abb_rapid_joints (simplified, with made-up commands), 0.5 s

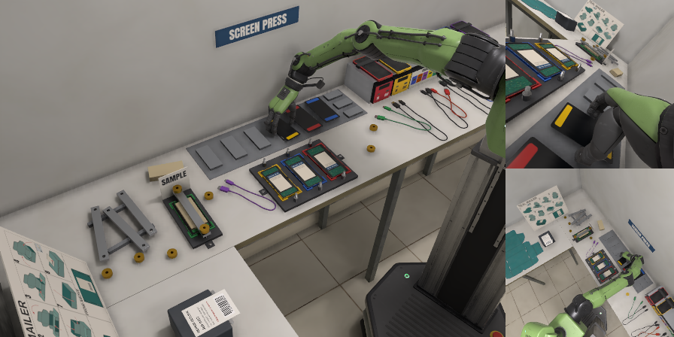R joints -51 67 36 51 73, 104 -700 22, 1 3 -100, 99 -12 1, 70, tips 15 4 124, 24 89 125, 6 89 125, -10 40 66. Torso joints 753. Base. Camera 1130 159 1128, -51 -50 -70, -69 72 -1
MoveAbsJ [-51.3,66.6,36.2,50.6,72.9], v10, fine, tool0;
g_MoveTo 69.8;
Set_thumb [14.9,4.5,124.2];
Set_index [23.6,89.1,125.5];
Set_middle [6.2,89.4,125.2];
Set_ring [-10.0,40.3,66.0];
Set_torso [753.3];
Set_base [0.0,0.0,0.0];

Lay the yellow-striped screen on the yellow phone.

MoveAbsJ [-51.0,66.2,36.8,49.2,72.1], v20, fine, tool0;
g_MoveTo 61.5;
Set_thumb [14.9,10.0,124.2];
Set_index [23.6,84.6,125.5];
Set_middle [6.1,84.9,125.1];
Set_ring [-10.0,40.3,66.1];
